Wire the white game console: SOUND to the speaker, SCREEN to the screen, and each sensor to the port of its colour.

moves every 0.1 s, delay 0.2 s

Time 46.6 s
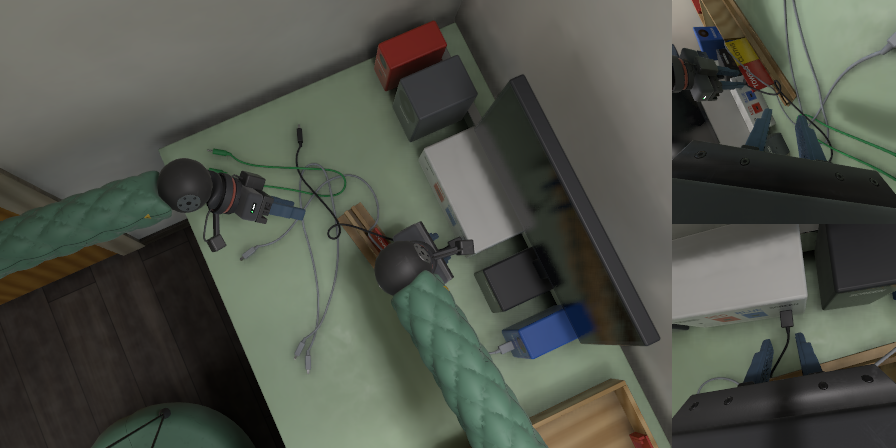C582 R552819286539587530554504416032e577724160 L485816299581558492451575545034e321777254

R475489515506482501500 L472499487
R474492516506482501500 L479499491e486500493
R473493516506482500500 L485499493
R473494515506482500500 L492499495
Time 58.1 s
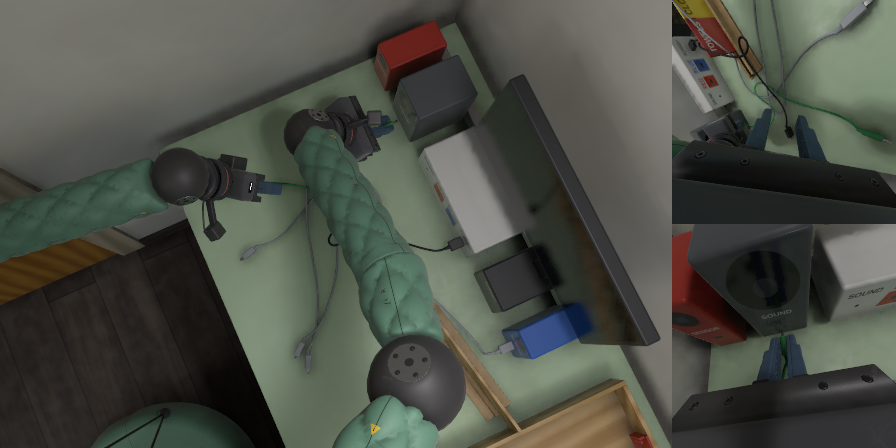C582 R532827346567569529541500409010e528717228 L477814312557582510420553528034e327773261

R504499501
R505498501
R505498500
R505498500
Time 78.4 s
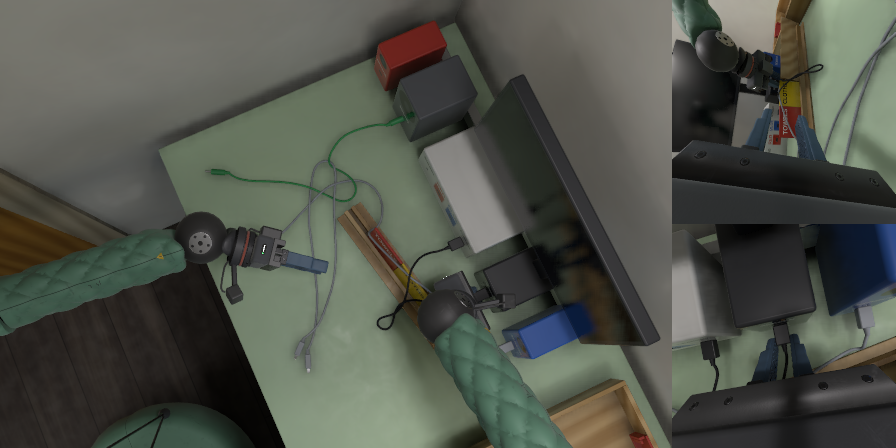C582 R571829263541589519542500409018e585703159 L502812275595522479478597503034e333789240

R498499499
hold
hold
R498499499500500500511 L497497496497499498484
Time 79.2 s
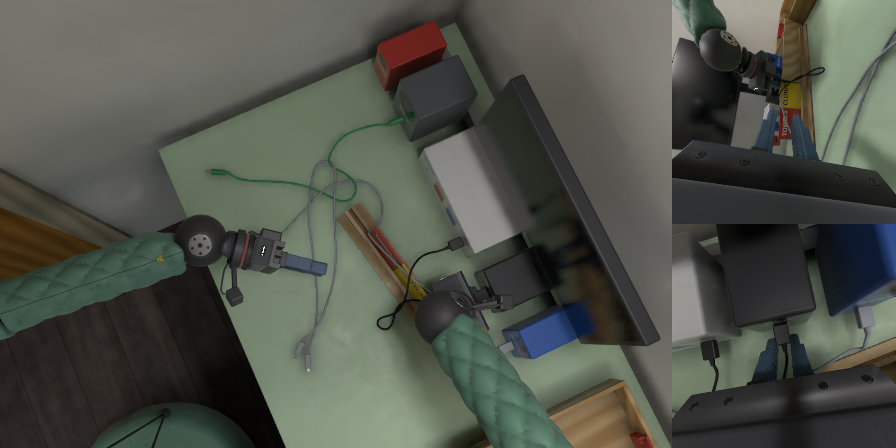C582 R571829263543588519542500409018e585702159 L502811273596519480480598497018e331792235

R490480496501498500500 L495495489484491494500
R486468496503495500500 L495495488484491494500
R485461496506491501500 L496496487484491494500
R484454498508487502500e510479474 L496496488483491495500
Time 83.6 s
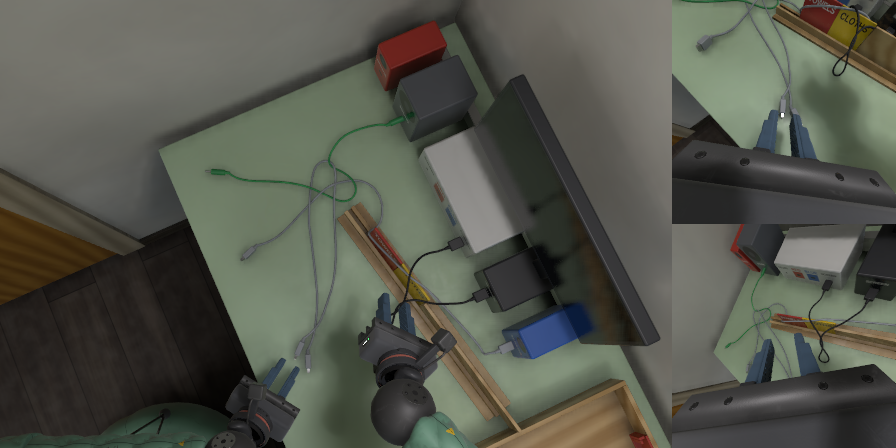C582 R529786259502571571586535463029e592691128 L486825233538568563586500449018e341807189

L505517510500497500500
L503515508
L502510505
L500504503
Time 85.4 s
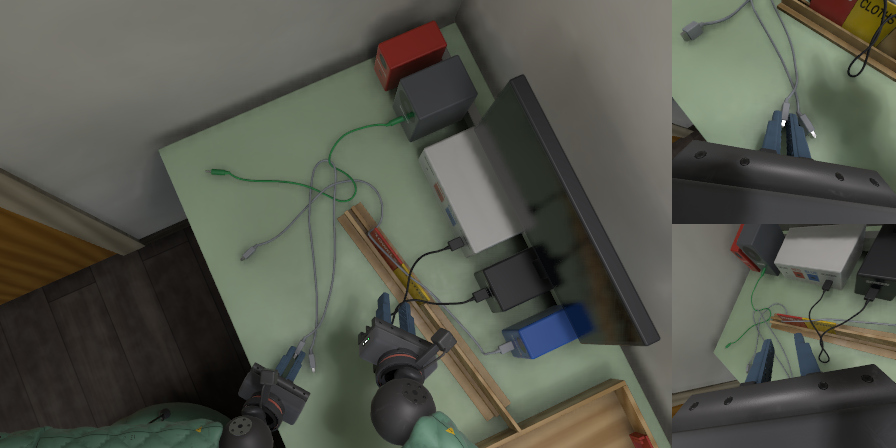C582 R529786259502571571586535463029e592691128 L489834238535568564588500452009e344807191

L504482505507510498500
L505485507509514497500
L506486507509515497500e488493528
L507487508510516497500e488492530
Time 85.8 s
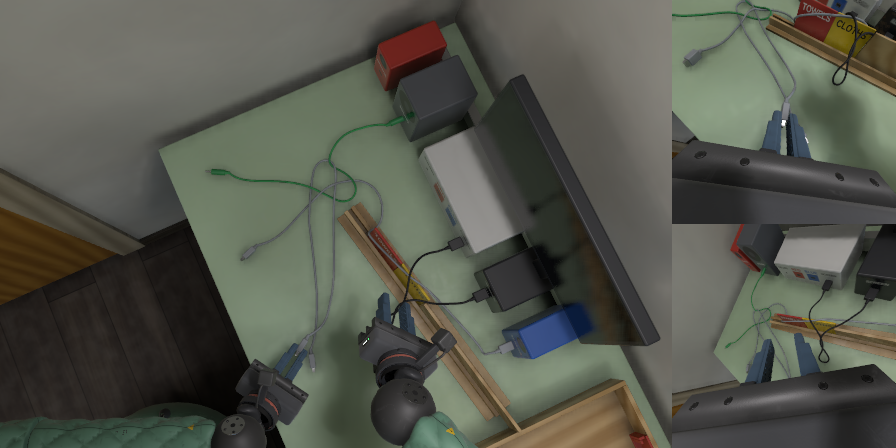C582 R529786259502571571586535463029e592691129 L491827240545561565581503441009e341805199

L507489508510516496500
L508490508510517496500
L508491507510516497500
L508491509510516497500
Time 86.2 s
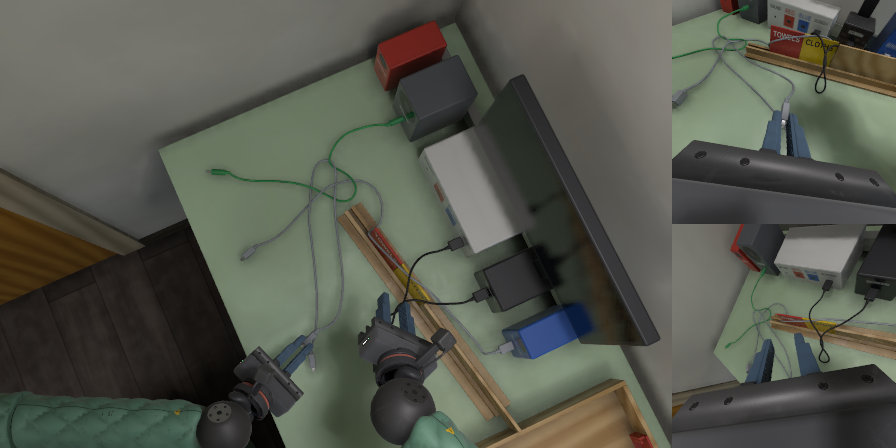C582 R529786260502571571586535463029e592691128 L495822244562550560565509425009e334802211

L507492508510517497500
L507492508510517497500
L507492509510517496500
L507492508510517496500
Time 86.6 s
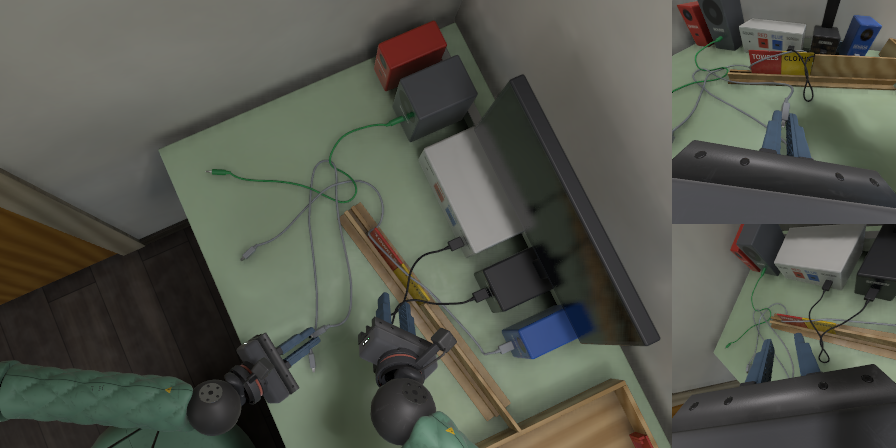C582 R529786260502571571586535463029e592691128 L498820247575540552549518415009e331798222

L506493508510516497500
L507494507510516497500
L507494507510516497500
L507493507510517497500
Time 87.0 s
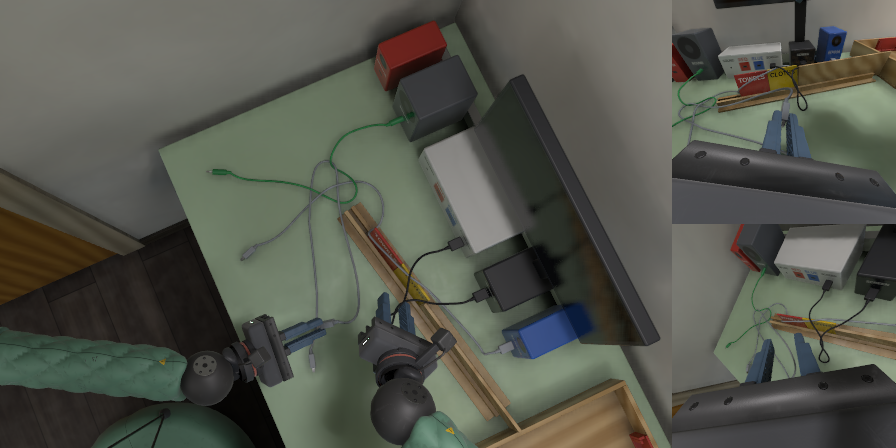C582 R529786260502571571586535463029e592690128 L502817251589529536527531409009e327789238

L506494508510517497500
L506494507509516497500
L506494508510516497500
L505494507510516497500
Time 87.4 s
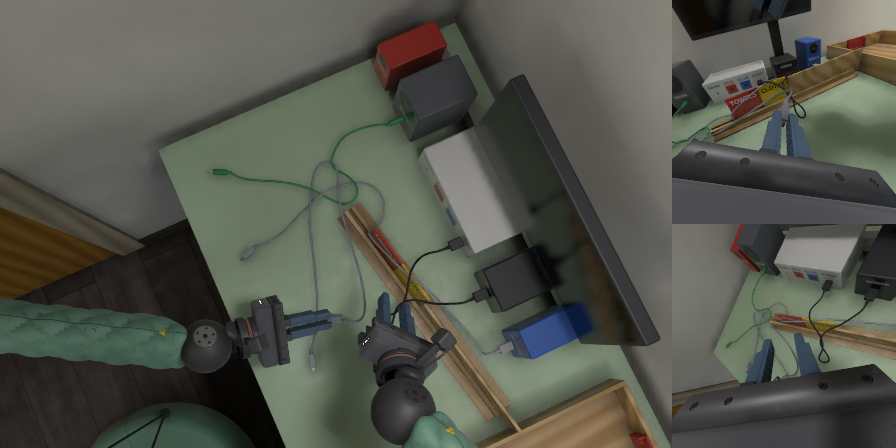C582 R529786260502571571586535463029e592690128 L505815254596521517506544410009e328782250

L505495507510516497500
L505495506510516497500
L505495506510517497500
L504495507510516497500
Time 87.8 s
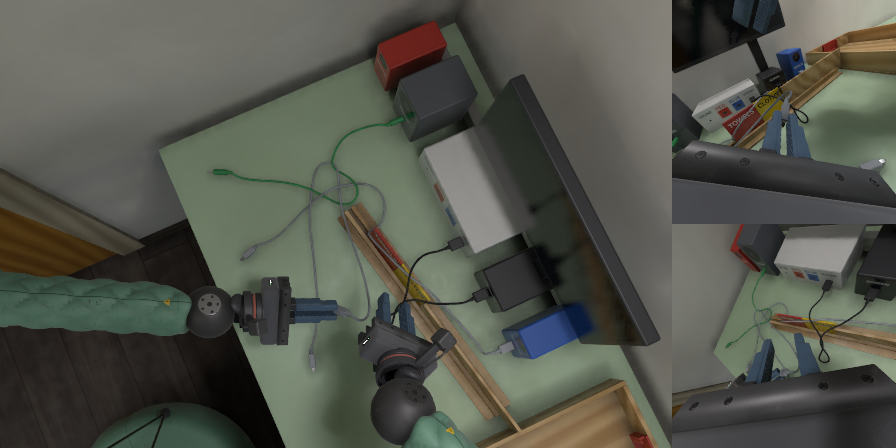C582 R529786260502571571586535463029e592690128 L508813258599516497488557418009e330777257

L504495507509516497500
L504495507509516497500e520492512
L505495507510516497500e522491513
L504495507510516496500e524491513
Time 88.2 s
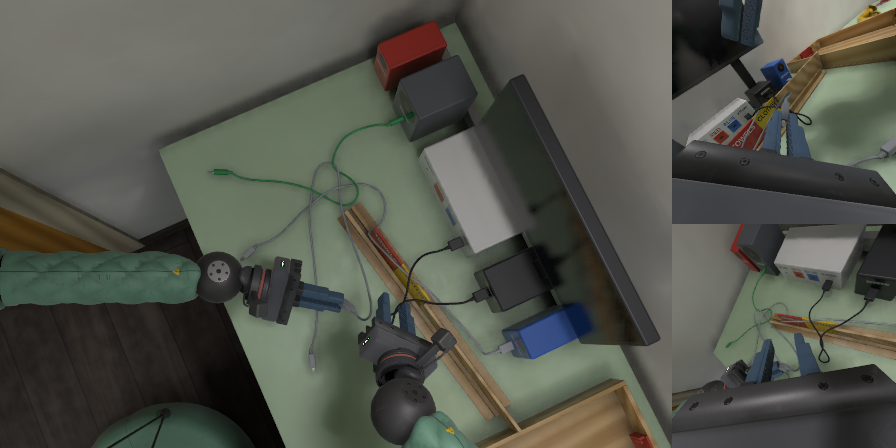C582 R529786260502571571586535463029e592690128 L510812261596514476473568432009e335774262

L504495507510516497500e525491512
L503495508510516497500e527490512
L503495507510517497500e529488513
L503496507510516497500
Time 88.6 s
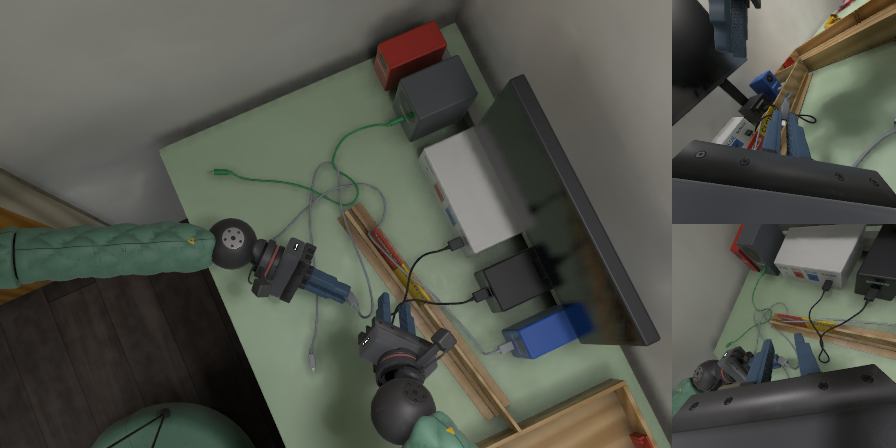C582 R529786260502571571586535463029e592690128 L512811264589515456462578450009e343770267

R498500499500499500500 L503496507510516497500
R494506499502497500500 L503496508510516497500
R490513499503495500500 L503496508510516497500
R485521499505491501500 L502497507510516497500
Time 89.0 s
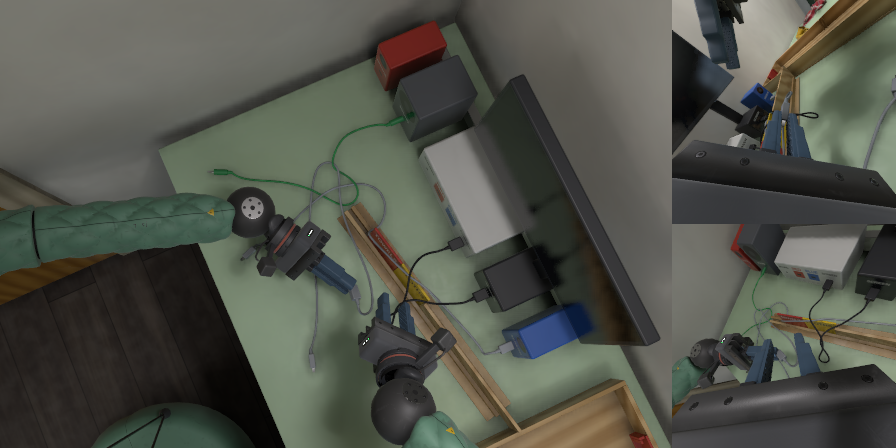C582 R529788259501570571587535464029e592691128 L514810267577518439457586472009e353764272

R481527501507489502500 L502496508510516497500
R480532505508487502500 L502497507509513498500
R479533510509486502500 L502497506508511498500
R482530515507490501500 L501497505505509499500
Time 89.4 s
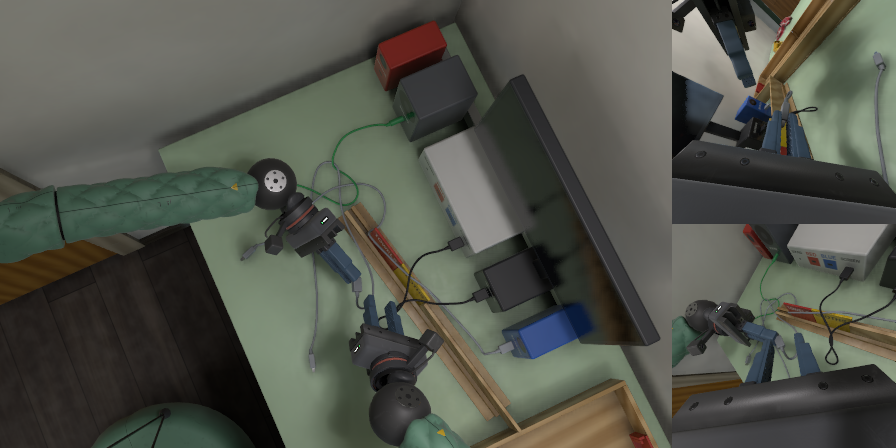C582 R523797260490565576589539478029e591697128 L515809271564524427457590491009e362760275

R486524518504494501500 L501497505504506499500
R491515517 L500497503502503499500
R494510513
R496503507
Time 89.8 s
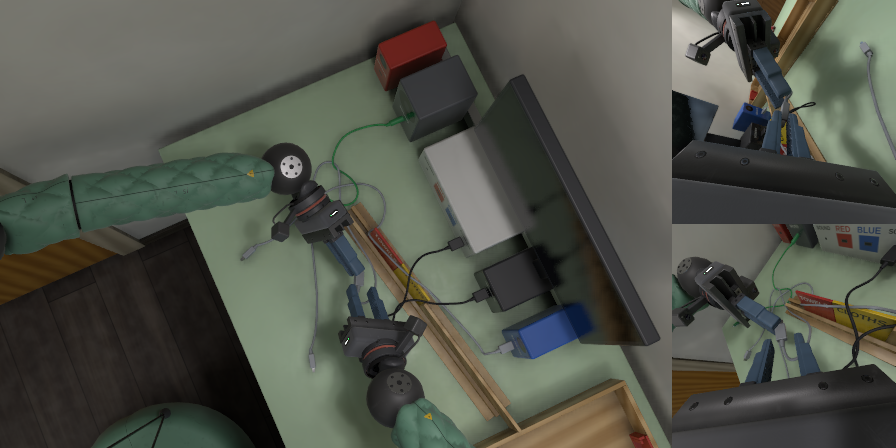C582 R517809267479558579590542493029e588711132 L516809273556529423458591503009e369756277

hold
hold
L499499499
hold
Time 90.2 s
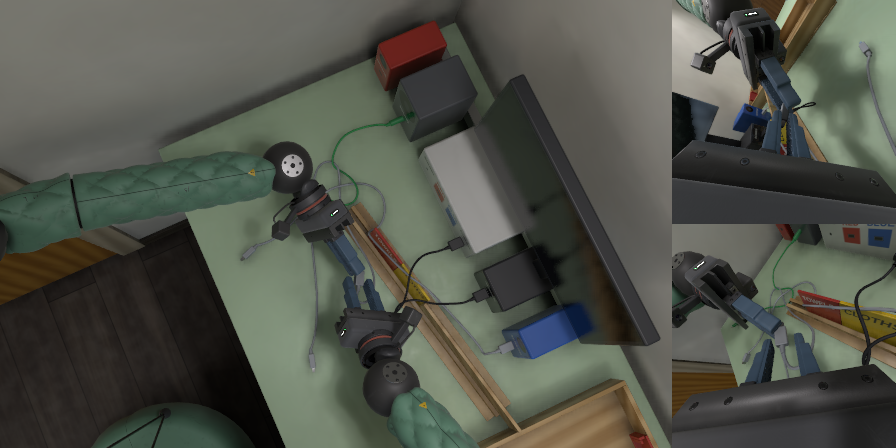C582 R516811269479558579590542493029e586714135 L516809273556528422458591503009e370755278

hold
hold
L498499500
hold
hold
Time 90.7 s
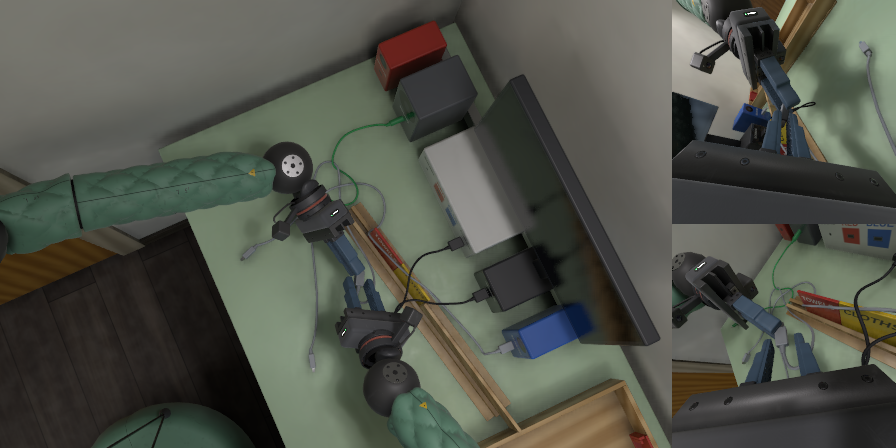C582 R516811270479558579590542493029e586714135 L516809273556528422458591503009e370756277

hold
R498498501500499500500
R498498503
R498498503500499499500
hold
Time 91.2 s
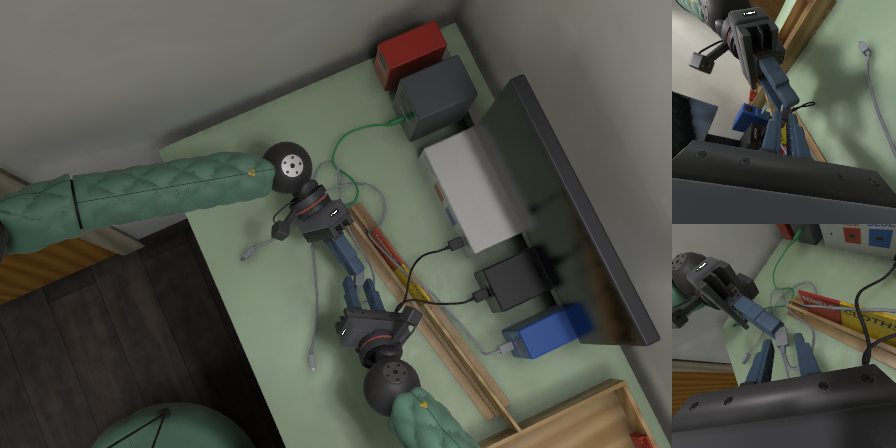C582 R516811270478558578590542494029e586713136 L516809273556528422458591503009e370756277

hold
hold
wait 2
R498499498
hold
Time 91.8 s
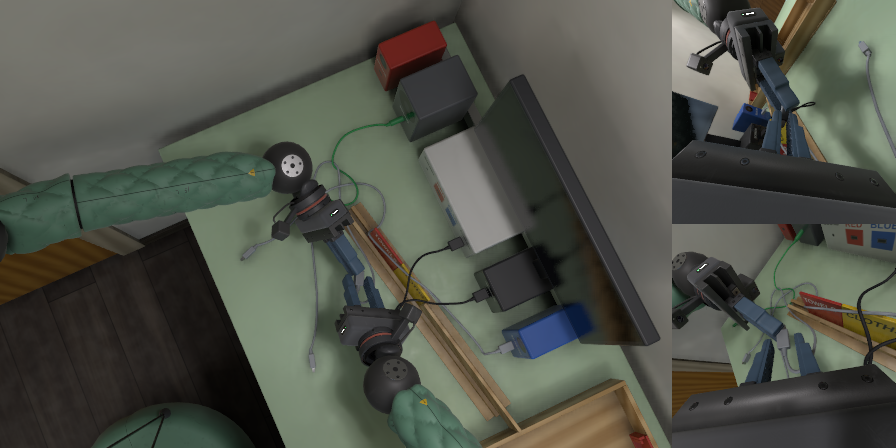C582 R516811270478558578591542494029e586713137 L516809273556528422458591503009e370756277

hold
hold
R499498499500500500471
hold
hold
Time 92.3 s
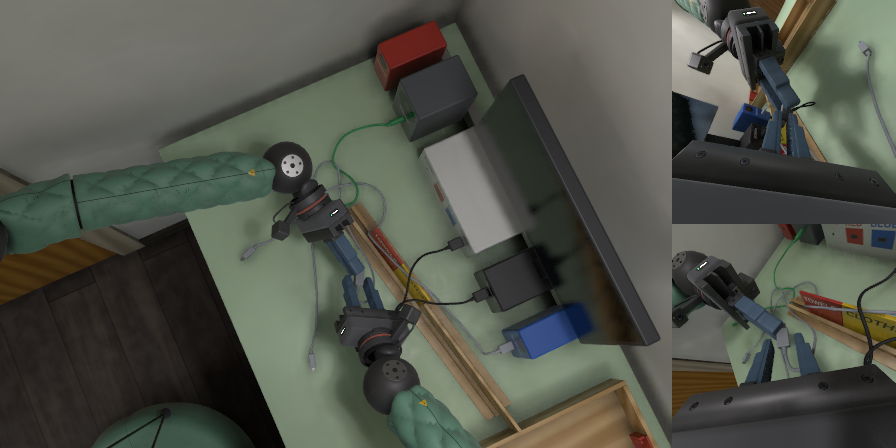C582 R516811270478558578591542494028e586713136 L516809273556528422458591503009e370756277

hold
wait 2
L499498499500500500525
hold
hold
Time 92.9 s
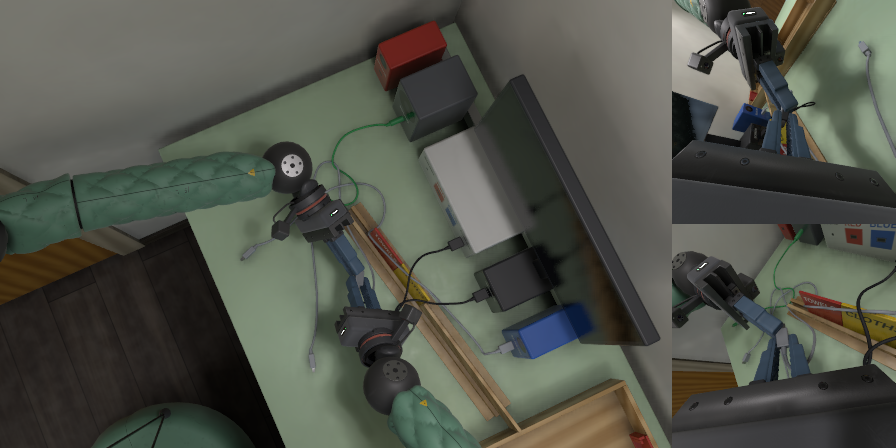C582 R516811270478558578591542494015e586713136 L516809273556528422458591503015e370756277

hold
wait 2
L496497503
L491495508
R499499503500501500500 L484494510498500500500e497496503
